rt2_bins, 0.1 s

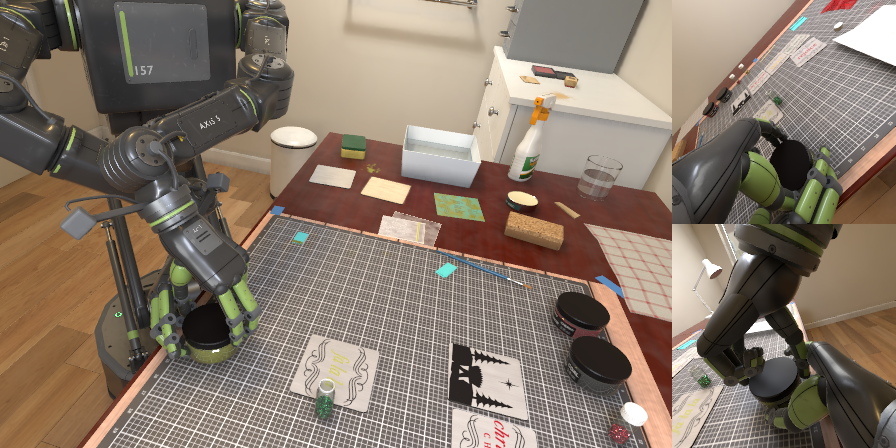R 596 -81 21, 78 28 -56, 42 -90 13, 74, tips 16 12 125, 26 112 121, 6 89 125, -9 41 57, -21 40 52. L 606 -82 49, -1 1 -100, -83 -56 0, 75, tips 15 -3 124, 24 -93 125, 6 -93 125, -10 -40 66, -22 -39 59. Camera 1027 -185 479, -70 47 -54, 50 86 10

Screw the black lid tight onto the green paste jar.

0 128 128 128 128 128 128 99 128 128 128 128 128 128 128 128 128 128 128 128 128 128 128 128 128 128 128 128 128 105 128 131 128 128 129 128 128 129 128 128 128 128 128 128 128
